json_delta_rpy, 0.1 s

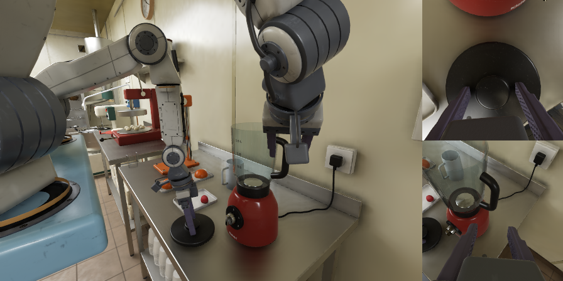R 699 -268 1231, 59 39 -71, 55 -83 0, 44. L 611 -3 939, 15 -9 -99, -50 -87 0, 66. Camera 360 -484 1357, 55 79 -25, 82 -58 -2

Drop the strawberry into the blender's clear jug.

{"left": {"position": {"x": 1.7, "y": 1.1, "z": 13.1}, "rotation": {"roll": 0.0, "pitch": -0.1, "yaw": -0.5}}}
